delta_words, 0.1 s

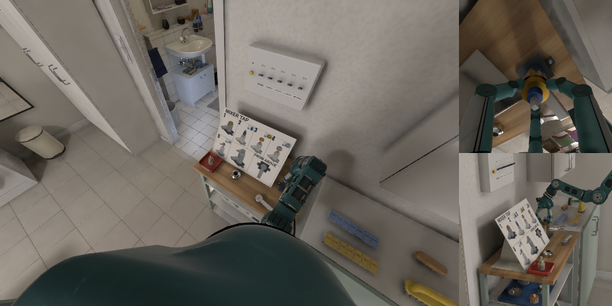R 321 728 377, 0 100 0, -23 0 -97, 41, tips 0 -29 152, 24 14 151, -25 14 152. Base. Camera 1712, 0 80 60, 100 0 0

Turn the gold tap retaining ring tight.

R up 1 away 1 cw 14 close 15t500534481i462478473m539477472 B500500500
